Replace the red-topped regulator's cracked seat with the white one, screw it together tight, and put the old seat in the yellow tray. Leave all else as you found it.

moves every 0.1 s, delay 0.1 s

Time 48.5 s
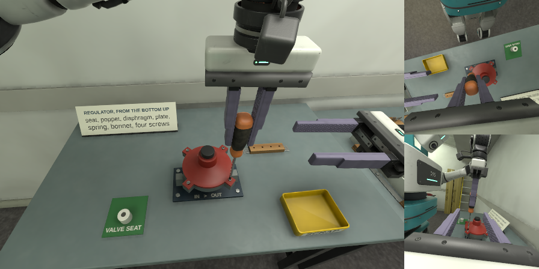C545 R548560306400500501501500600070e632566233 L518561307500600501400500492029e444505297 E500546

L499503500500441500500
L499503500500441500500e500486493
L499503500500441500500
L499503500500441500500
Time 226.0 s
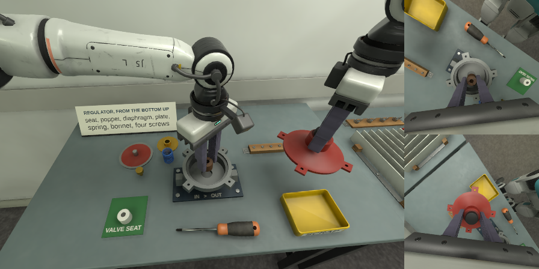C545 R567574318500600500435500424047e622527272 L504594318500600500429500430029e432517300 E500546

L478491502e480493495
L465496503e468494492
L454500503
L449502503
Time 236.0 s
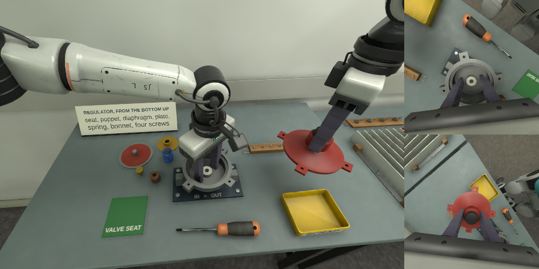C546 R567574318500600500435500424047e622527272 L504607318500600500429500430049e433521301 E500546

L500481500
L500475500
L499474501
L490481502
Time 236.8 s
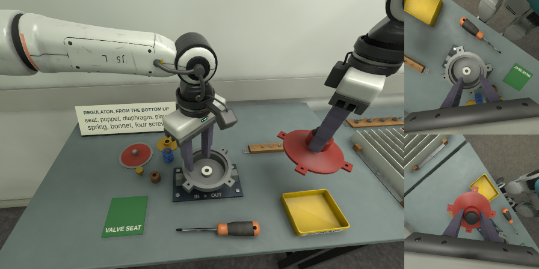C546 R567574318500600500435500424047e622527272 L496595319500600500429500430049e424515299 E500546

L451500506e461498485
L451502506e462502484
L451505506e464506483
L453510506e468508483
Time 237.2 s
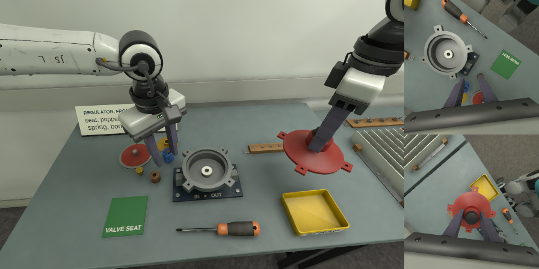C546 R567574318500600500435500424047e622527272 L474595322501600501429501430041e406516292 E500546

L457516505e472511484
L467522504e481511489
L479526502
L490521501
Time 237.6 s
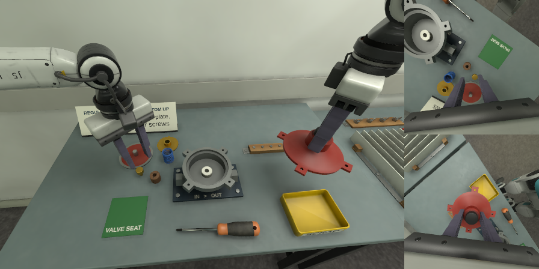C545 R567574318500600500435500424047e623527272 L456602324501600500429500430041e393520285 E500546

L496514500
L500507501
L500504501
L500502500
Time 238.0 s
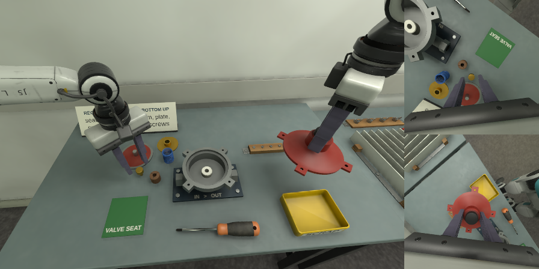C546 R567574318500600500435500424047e622527272 L454609325500600500429500430041e392523285 E500546

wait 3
L500500500
hold
hold
L500507500
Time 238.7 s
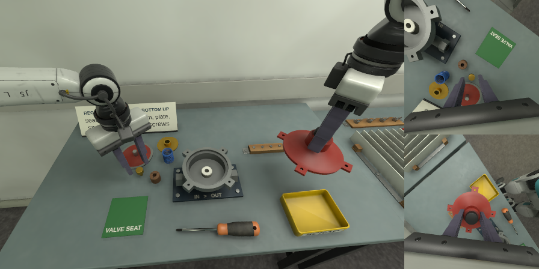C546 R567574318500600500435500424047e622527272 L454609325500600500429500430041e392523285 E500546

L500514500
L500515500
L500512499500500500460
L500507499
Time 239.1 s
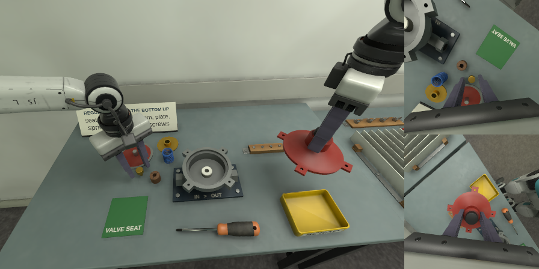C546 R567574318500600500435500424047e622527272 L454614325500600500429500430041e393526286 E500546

L501503500
hold
hold
hold
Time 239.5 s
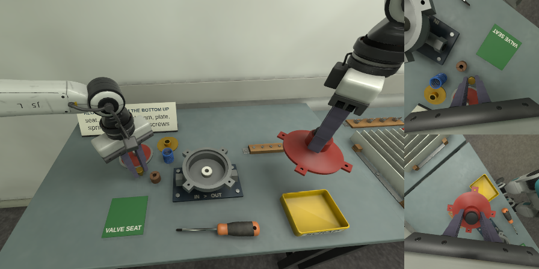C546 R567574318500600500435500424047e622527272 L454616325500600500429500430021e393526286 E500546

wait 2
L500493500
L500483500
L503472499
L508463498
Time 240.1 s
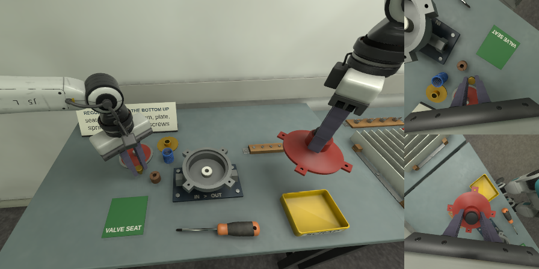C546 R567574318500600500435500424047e622527272 L454612325500600500429500430021e392525286 E500546

L518460498e510479503
L527462497
L537470495
L544479494
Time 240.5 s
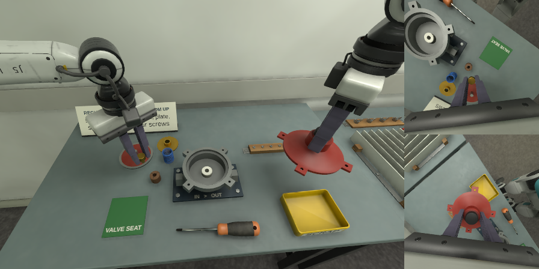C545 R567574318500600500435500424047e622527272 L461596324500600500429500430021e397517287 E500546

L548489494
L550495494
L550499493e542494515
L549500494
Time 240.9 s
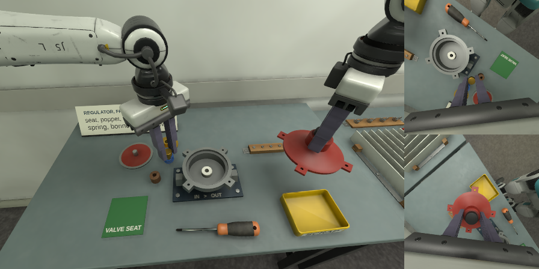C546 R567574318500600500435500424047e622527272 L482590321499600500429499430021e412513295 E500546

L544502494
L537505495
L524510497
L511514499
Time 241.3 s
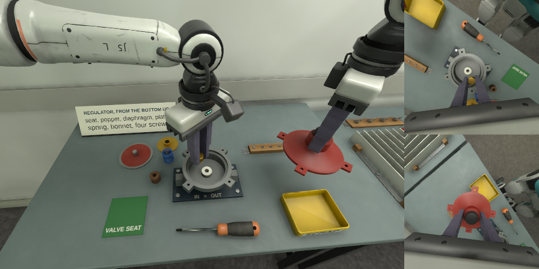C546 R567574318500600500435500424047e622527272 L501591319499600500429500430021e430513299 E500546

L503515499
L501513500
L500508500
L500504500
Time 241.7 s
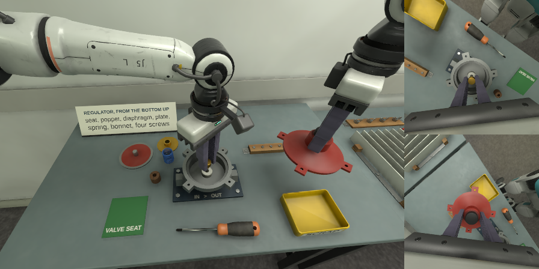C546 R567574318500600500435500424047e623527272 L504597318500600500429500430021e432516300 E500546

L500502500
hold
hold
hold
